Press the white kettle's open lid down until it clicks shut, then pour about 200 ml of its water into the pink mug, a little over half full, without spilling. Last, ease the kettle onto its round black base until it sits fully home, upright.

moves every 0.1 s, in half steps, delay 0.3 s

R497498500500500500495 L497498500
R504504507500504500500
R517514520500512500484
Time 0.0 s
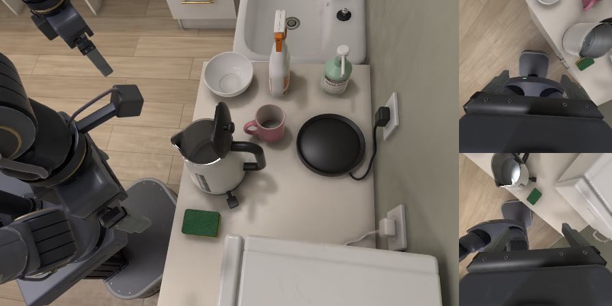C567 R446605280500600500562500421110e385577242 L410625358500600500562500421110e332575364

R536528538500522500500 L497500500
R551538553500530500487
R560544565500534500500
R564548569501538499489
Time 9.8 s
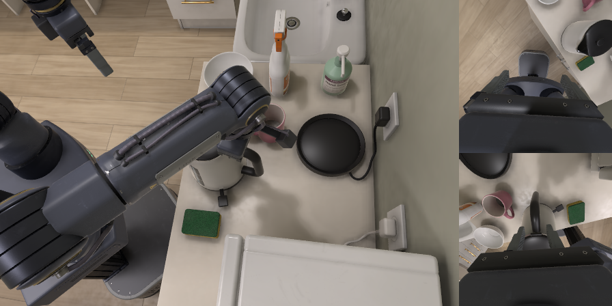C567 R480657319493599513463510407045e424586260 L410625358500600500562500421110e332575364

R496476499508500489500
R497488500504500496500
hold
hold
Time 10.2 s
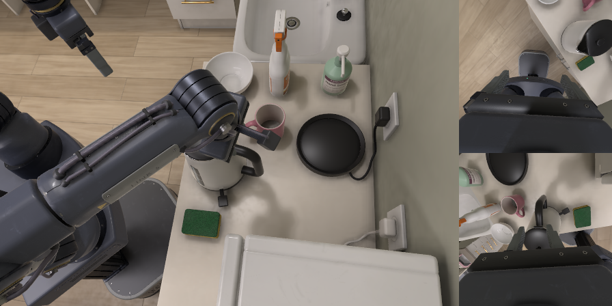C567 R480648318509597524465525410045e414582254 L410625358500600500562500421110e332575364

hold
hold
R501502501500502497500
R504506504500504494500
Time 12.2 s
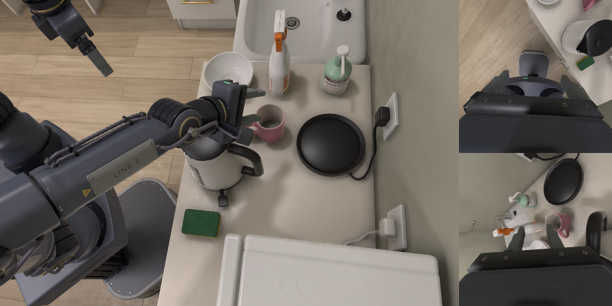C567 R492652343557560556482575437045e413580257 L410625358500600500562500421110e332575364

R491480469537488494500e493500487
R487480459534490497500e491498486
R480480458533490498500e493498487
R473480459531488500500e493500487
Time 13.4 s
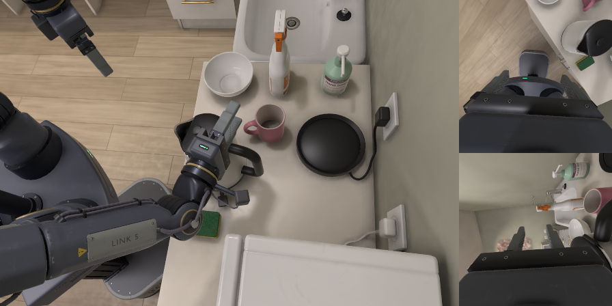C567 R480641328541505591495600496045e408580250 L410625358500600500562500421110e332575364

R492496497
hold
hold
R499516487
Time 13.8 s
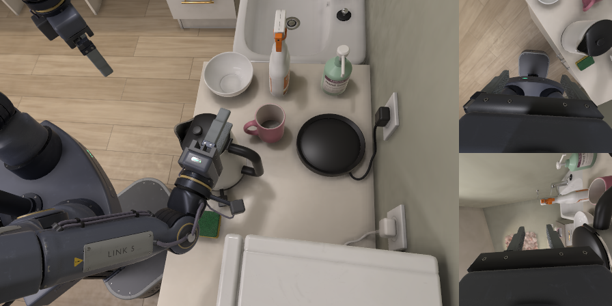C567 R476639325538500593493600503045e408580250 L410625358500600500562500421110e332575364

R500536475
R501560459500498500500
R501576450
R503588452
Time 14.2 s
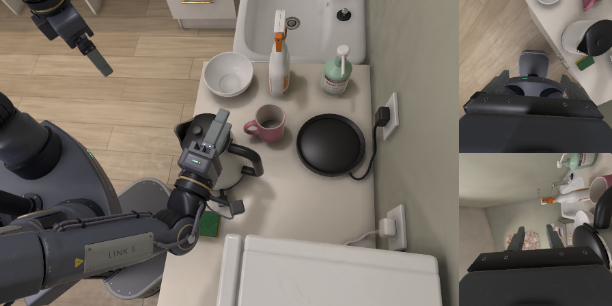C567 R477643323538500592493600503045e410581250 L410625358500600500562500421110e332575364

R501594462
R500594477e586558515
R499592490
R499592499
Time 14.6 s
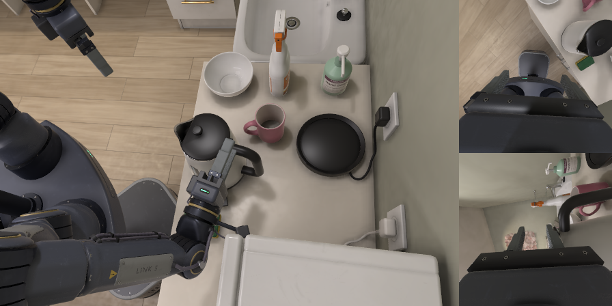C567 R477658314537500593493600503045e426589252 L410625358500600500562500421110e332575364

R497586500
R497566500
R496544501
R497522503
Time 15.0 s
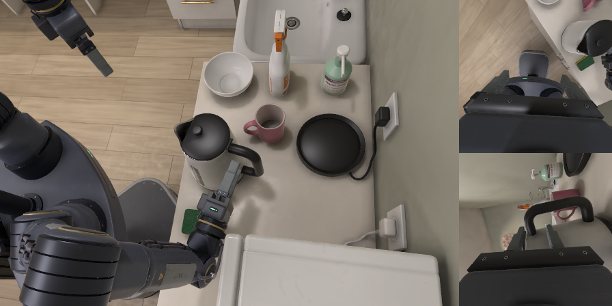C567 R478678312537500593494600503045e442603254 L410625358500600500562500421110e332575364

R497508503
hold
hold
hold
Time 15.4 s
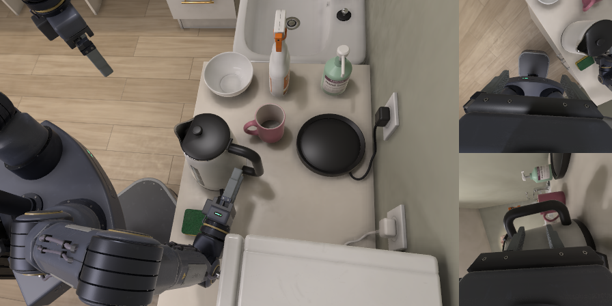C567 R478687312537500593494600503045e447609255 L410625358500600500562500421110e332575364

R503498514
R510498527500500500504
R513498538
R514498540499500499505
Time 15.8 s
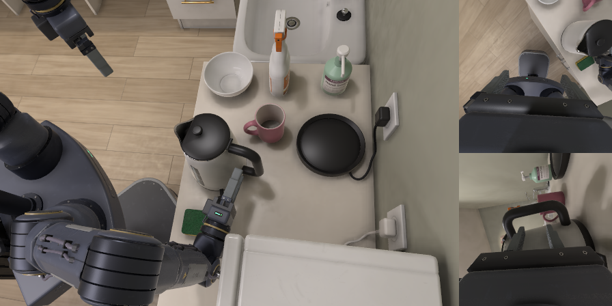C567 R479687314537500593493600503045e447609255 L410625358500600500562500421110e332575364

R513498538
R509498531500500500540
R504498516500500500540
R500498506500500500540
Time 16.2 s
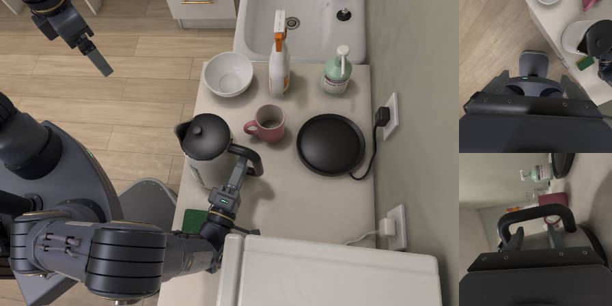C567 R482687322537500593494600502056e448610259 L410625358500600500562500421110e332575364

R497498500500502500532
hold
R497498500500500500500
hold
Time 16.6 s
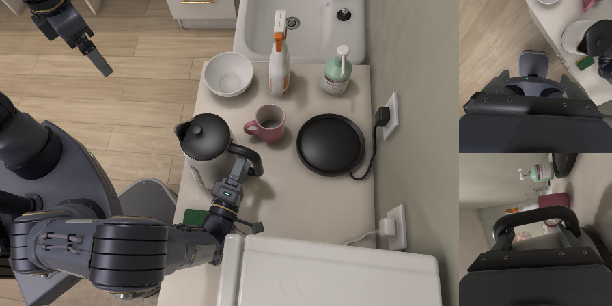C567 R482687323537500593494600502090e448610260 L410625358500600500562500421110e332575364

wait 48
R497484500
R499468499501500501500
R499450499
R496442499504500504500
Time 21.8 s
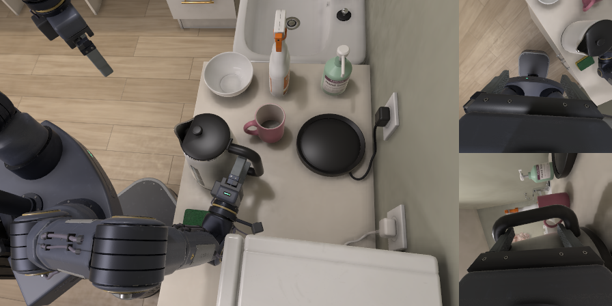C567 R482687323537501593494600502091e448610260 L410626358500600500562500421110e332576364

R496448499506500508500
R497462500
R499478501
hold
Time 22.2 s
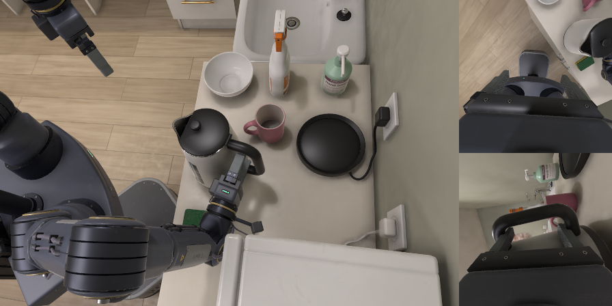C567 R483678322538501593494600501092e442602258 L410625358500600500562500421110e332575364

hold
hold
hold
hold
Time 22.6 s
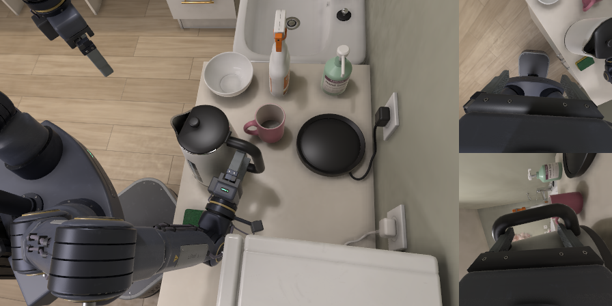C567 R483676323537501593494600501092e441601258 L410625358500600500562500421110e332575364

hold
hold
hold
hold
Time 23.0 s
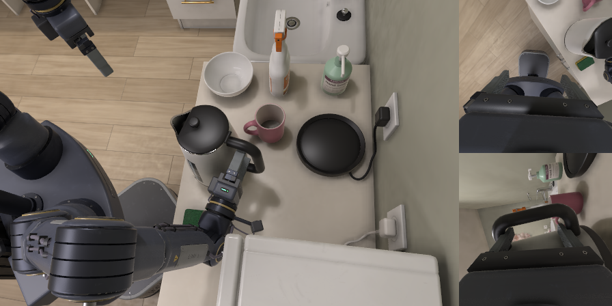C567 R483676323538501593494600501092e441601258 L410625358500600500562500421110e332575364

hold
hold
hold
hold
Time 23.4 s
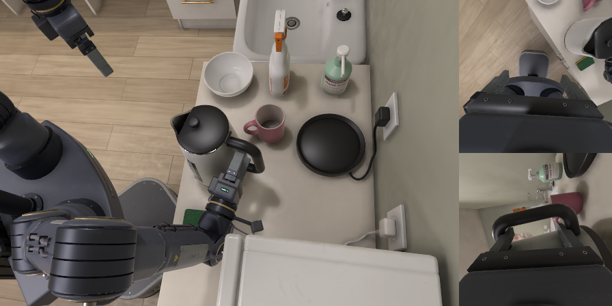C567 R483676323538501593494600501092e441601258 L410625358500600500562500421110e332575364

hold
hold
hold
hold
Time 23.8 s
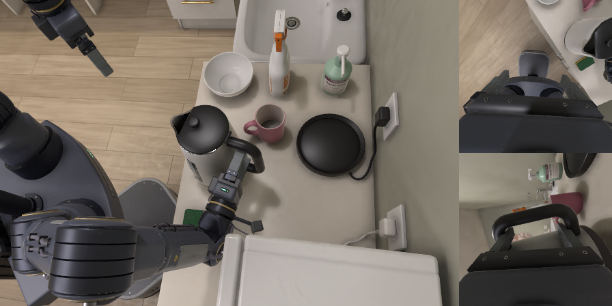C567 R483676323538501593494600501092e441601258 L410625358500600500562500421110e332575364

hold
hold
hold
hold
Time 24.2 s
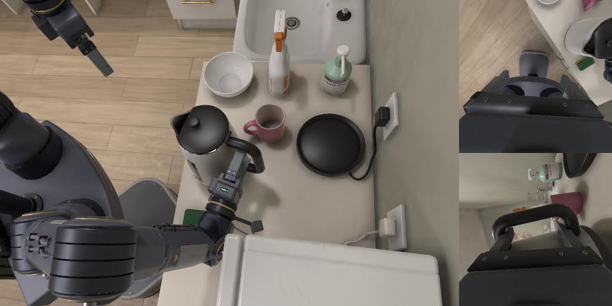C567 R483676323538501593494600501092e441601258 L410625358500600500562500421110e332575364

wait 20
R500486494503502503500
R504478490500508500500
R513470482497514494500
R515462479496518490500
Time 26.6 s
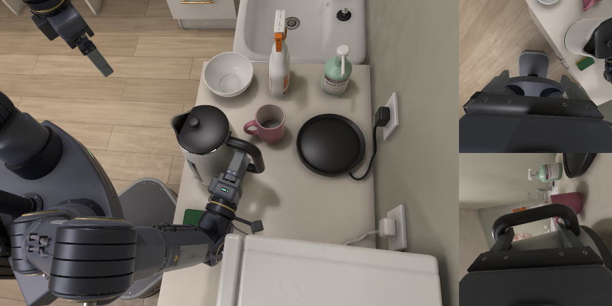C567 R483676323538501593494600501092e441600258 L410625358500600500562500421110e332575364

R520460472494520486500
R522456469493522484500
R527460470493524484500
R530462476491524486500
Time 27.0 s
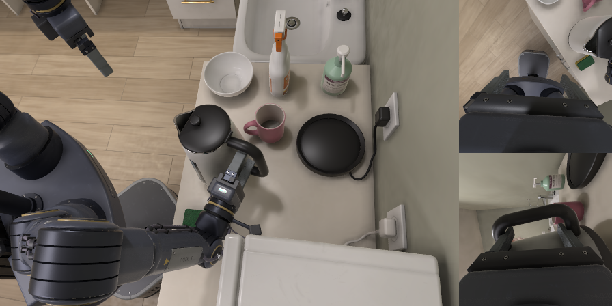C567 R486671319547502588504600495092e435595256 L410625358500600500562500421110e332575364

R530472481489524486500
R532478484487524487500
R535484487486524489500
R537486491486524489500
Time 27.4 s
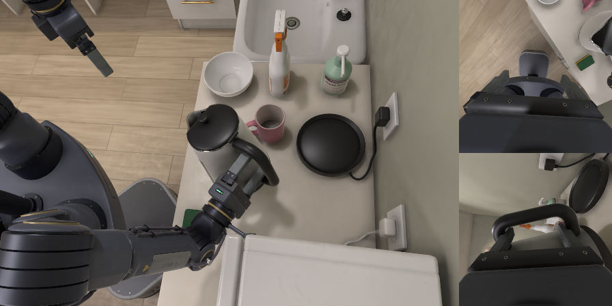C567 R494665312564502577519596481092e429591256 L410625358500600500562500421110e332575364

R537488491484522490500
R537490491484522490500e500496523
R537488491486524489500
R535488493484524487500
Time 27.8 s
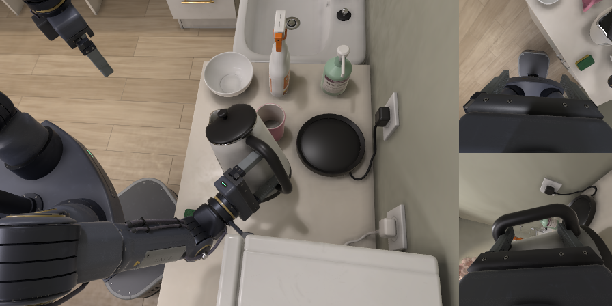C567 R501664310576504565525591466092e428589258 L410625358500600500562500421110e332575364

R535486490484522487500
R537486489484522487500
R531486491489520489500
R524486496490516490500
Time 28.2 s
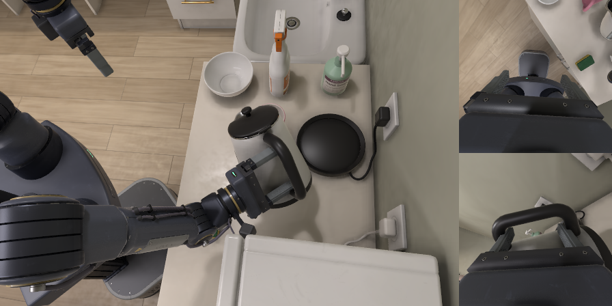C567 R510663308587504549526581448092e430590264 L410625358500600500562500421110e332575364

R517488497493512493500
R510486499497508494500
R503488500
hold
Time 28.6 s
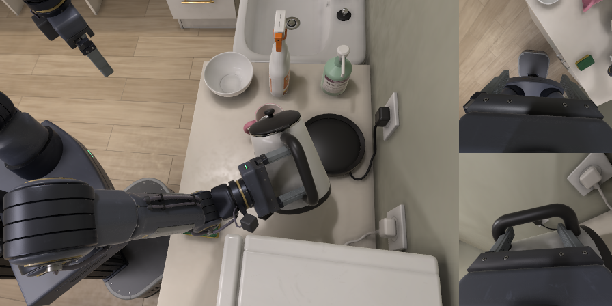C567 R516663306593502536524572435092e432591268 L410625358500600500562500421110e332575364

hold
hold
hold
hold
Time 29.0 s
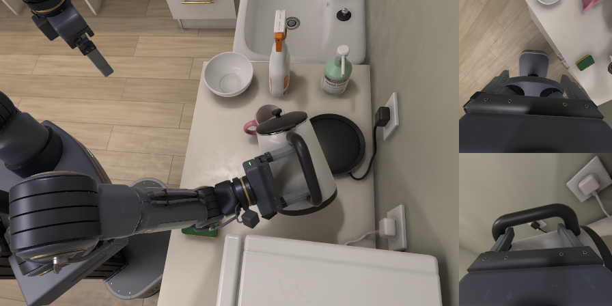C567 R518662306594501534523571433092e432591269 L410625358500600500562500421110e332575364

hold
hold
hold
hold
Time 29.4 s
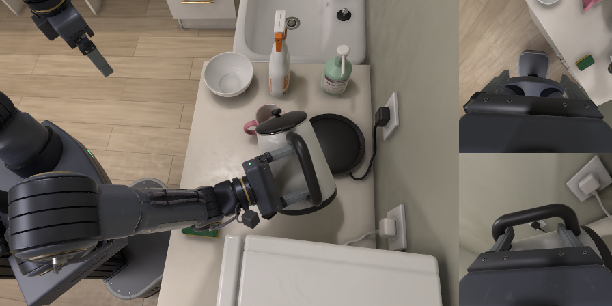C567 R518662306594501534523571434092e432591269 L410625358500600500562500421110e332575364

hold
hold
hold
hold
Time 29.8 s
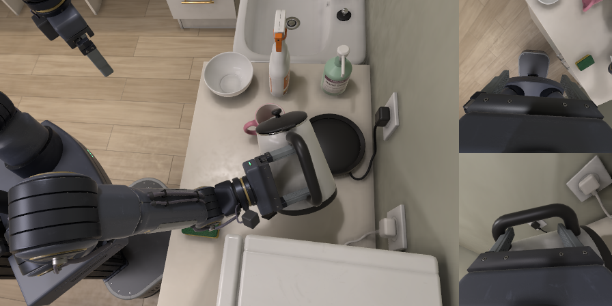C567 R518662306594501534523571434092e432591269 L410625358500600500562500421110e332575364

hold
hold
hold
hold
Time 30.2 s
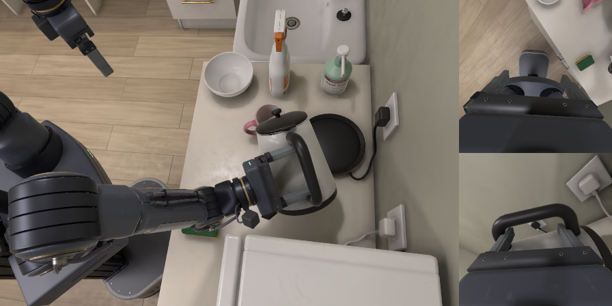C567 R518662306594501534523571434092e432591269 L410625358500600500562500421110e332575364

hold
hold
hold
hold
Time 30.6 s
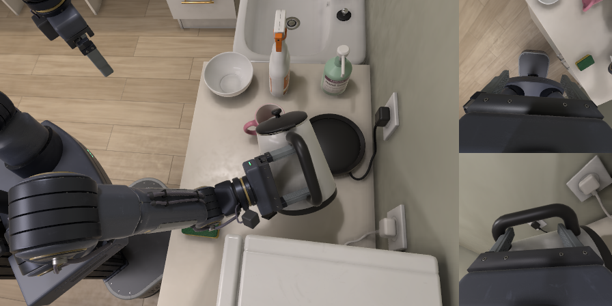C567 R518662306594501534523571434092e432591269 L410625358500600500562500421110e332575364

hold
hold
hold
hold
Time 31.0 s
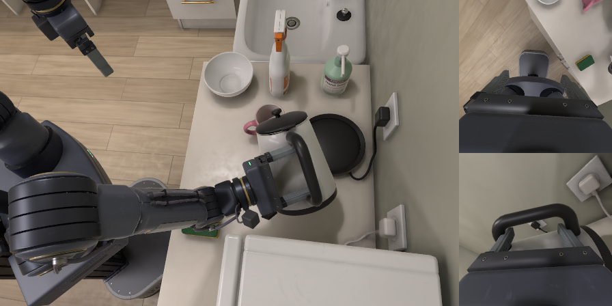C567 R518662306594501534523571434092e432591269 L410625358500600500562500421110e332575364

hold
hold
hold
hold
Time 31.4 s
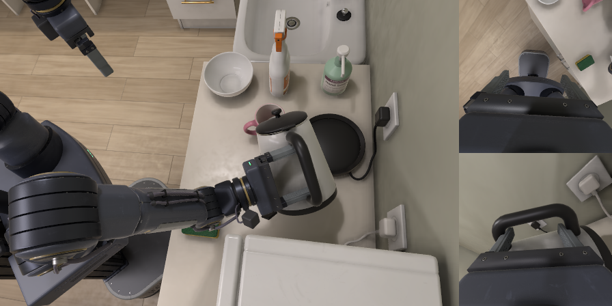C567 R518662306594501534523571434092e432591269 L410625358500600500562500421110e332575364

hold
hold
hold
hold
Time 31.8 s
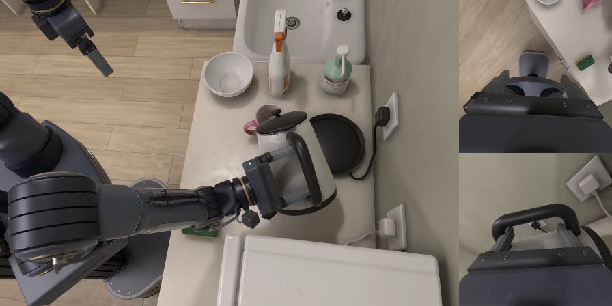C567 R518662306594501534523571434092e432591269 L410625358500600500562500421110e332575364

hold
hold
hold
hold
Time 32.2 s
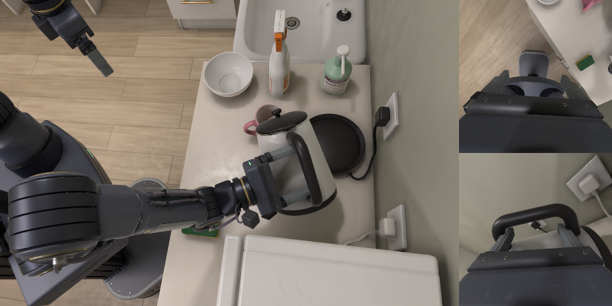C567 R518662306594501534523571434092e432591269 L410625358500600500562500421110e332575364

hold
hold
hold
hold
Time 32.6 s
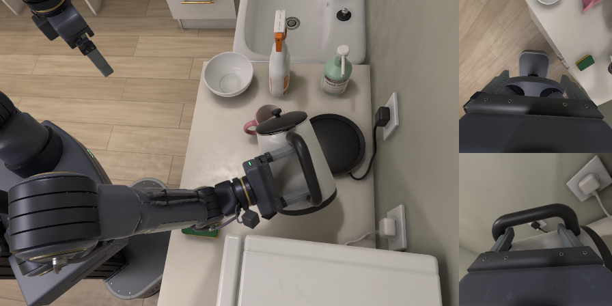C567 R518662306594501534523571434092e432591269 L410625358500600500562500421110e332575364

hold
hold
hold
hold
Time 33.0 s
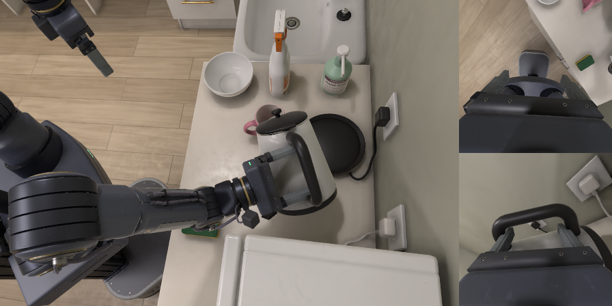C567 R518662306594501534523571434092e432591269 L410625358500600500562500421110e332575364

hold
hold
hold
hold
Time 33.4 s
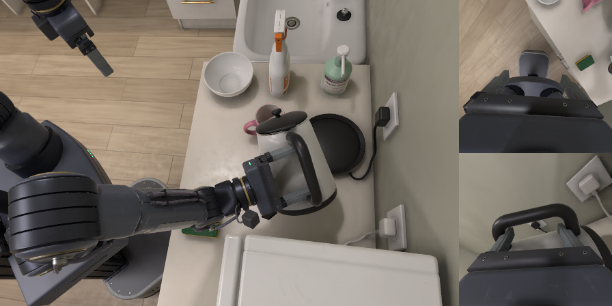C567 R518662306594501534523571434092e432591269 L410625358500600500562500421110e332575364

hold
hold
hold
hold
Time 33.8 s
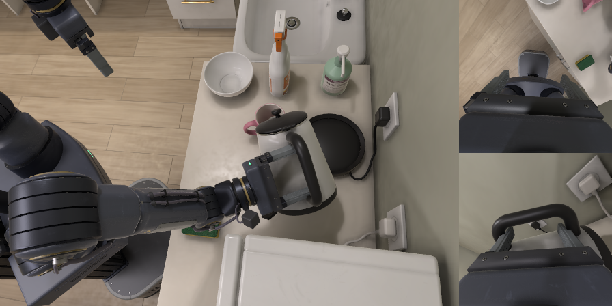C567 R518662306594501534523571434092e432591269 L410625358500600500562500421110e332575364

hold
hold
hold
hold
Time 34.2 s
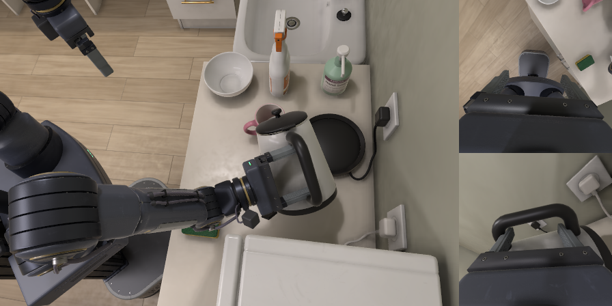C567 R518662306594501534523571434092e432591269 L410625358500600500562500421110e332575364

hold
R494490506496500496500
R490490513490502493500
R487490518484502490500
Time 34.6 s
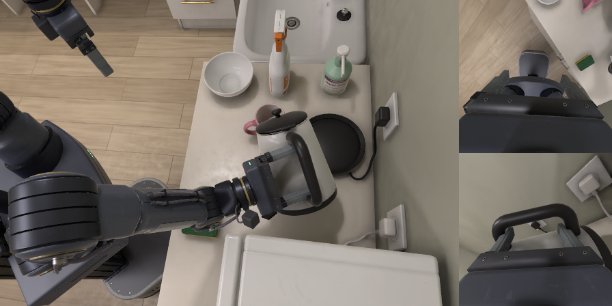C567 R518662306594501534523571434092e432591269 L410625358500600500562500421110e332575364

R486490523482500490500
R489490523482500490500
R489488523483500492500
R490480521483500492500
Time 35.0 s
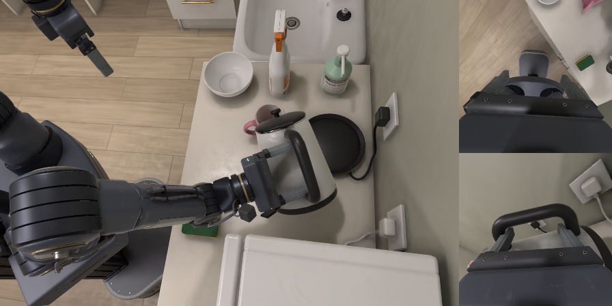C567 R516662309594500533526563427092e432591272 L410625358500600500562500421110e332575364

R489474520484500493500
R490474516487500493500
R492478511491498494500
R494480509494498494500
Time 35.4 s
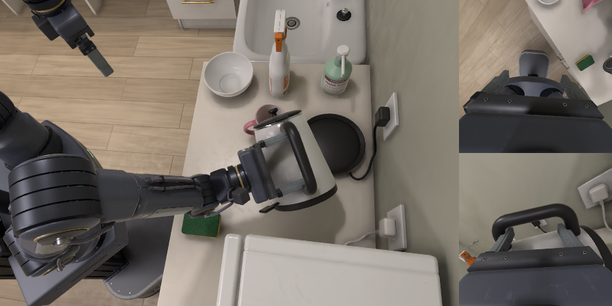C567 R515661313594500533528550418092e430590275 L410626358500600500562500421110e332575364

R496482504496500496500
R496486504
R496486504499500496500
R494488506
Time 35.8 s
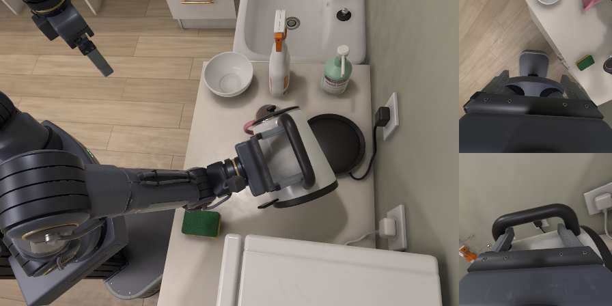C567 R514658315594500534530543415092e428588275 L410625358500600500562500421110e332575364

R496488504497500497500
R496488504
R494486503497500497500
R494486503497500497500
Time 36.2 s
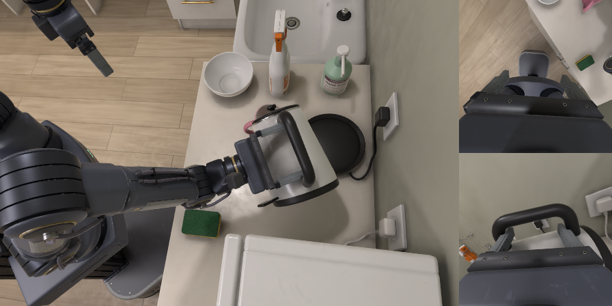C567 R514657316594500533530542414092e427588275 L410625358500600500562500421110e332575364

R496488501497500497500
hold
hold
hold
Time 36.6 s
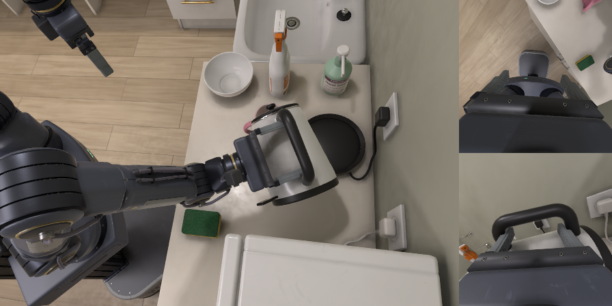C567 R513656317594501533530540413092e426587275 L410625358500600500562500421110e332575364

hold
hold
hold
hold
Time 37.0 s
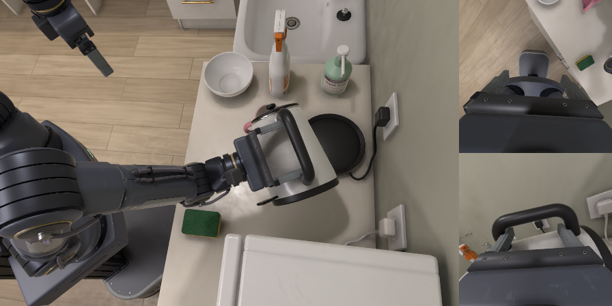C567 R514656317594501533530540413092e426587275 L410625358500600500562500421110e332575364

hold
hold
hold
hold
